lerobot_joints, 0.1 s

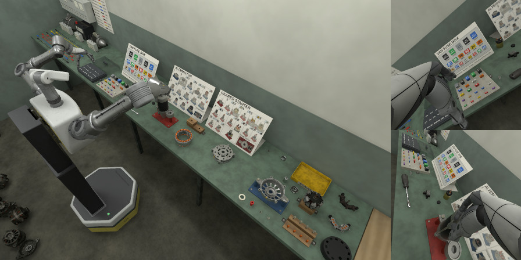R joints 130 67 -143 108 -36 18 153, 593 -168 230, 0 0 -100, 71 70 0, 1, tips 18 38 123, 19 63 123, 7 48 68, -11 46 61. L joints -10 85 43 138 87 -89 42, 432 457 305, 0 0 -100, -100 0 0, 104, tips 9 10 133, 25 -112 135, 6 -113 135, -11 -113 131. Torso joints 702. Base. Camera -96 -1156 1254, 49 44 -76, 68 -73 2
{"right_j1.pos": 129.6, "right_j2.pos": 66.7, "right_j3.pos": -142.6, "right_j4.pos": 108.3, "right_j5.pos": -35.6, "right_j6.pos": 17.8, "right_j7.pos": 153.1, "right_grip.pos": 1, "right_thumb_x.pos": 17.5, "right_thumb_y.pos": 37.8, "right_thumb_z.pos": 122.6, "right_index_x.pos": 18.9, "right_index_y.pos": 63.1, "right_index_z.pos": 123.2, "right_middle_x.pos": 7.0, "right_middle_y.pos": 47.9, "right_middle_z.pos": 68.2, "right_ring_x.pos": -10.7, "right_ring_y.pos": 46.1, "right_ring_z.pos": 60.8, "left_j1.pos": -9.6, "left_j2.pos": 85.3, "left_j3.pos": 43.4, "left_j4.pos": 137.8, "left_j5.pos": 86.8, "left_j6.pos": -89.0, "left_j7.pos": 42.4, "left_grip.pos": 100, "left_thumb_x.pos": 8.8, "left_thumb_y.pos": 9.9, "left_thumb_z.pos": 133.1, "left_index_x.pos": 24.9, "left_index_y.pos": -112.5, "left_index_z.pos": 134.8, "left_middle_x.pos": 6.5, "left_middle_y.pos": -112.6, "left_middle_z.pos": 135.3, "left_ring_x.pos": -11.4, "left_ring_y.pos": -113.3, "left_ring_z.pos": 131.3, "t1.pos": 702.2, "forward.pos": 0.0, "left.pos": 0.0, "turn_left.pos": 0.0}

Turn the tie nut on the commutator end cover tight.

{"right_j1.pos": 129.6, "right_j2.pos": 66.7, "right_j3.pos": -142.6, "right_j4.pos": 108.3, "right_j5.pos": -35.6, "right_j6.pos": 17.8, "right_j7.pos": 153.0, "right_grip.pos": 9, "right_thumb_x.pos": 16.6, "right_thumb_y.pos": 31.9, "right_thumb_z.pos": 122.6, "right_index_x.pos": 17.9, "right_index_y.pos": 68.7, "right_index_z.pos": 123.2, "right_middle_x.pos": 7.0, "right_middle_y.pos": 47.4, "right_middle_z.pos": 72.7, "right_ring_x.pos": -10.7, "right_ring_y.pos": 45.1, "right_ring_z.pos": 65.3, "left_j1.pos": -9.6, "left_j2.pos": 85.3, "left_j3.pos": 43.4, "left_j4.pos": 137.8, "left_j5.pos": 86.8, "left_j6.pos": -89.0, "left_j7.pos": 42.4, "left_grip.pos": 100, "left_thumb_x.pos": 8.8, "left_thumb_y.pos": 9.9, "left_thumb_z.pos": 133.1, "left_index_x.pos": 24.9, "left_index_y.pos": -112.5, "left_index_z.pos": 134.8, "left_middle_x.pos": 6.5, "left_middle_y.pos": -112.5, "left_middle_z.pos": 135.3, "left_ring_x.pos": -11.4, "left_ring_y.pos": -113.3, "left_ring_z.pos": 131.3, "t1.pos": 702.2, "forward.pos": 0.0, "left.pos": -0.2, "turn_left.pos": 0.0}
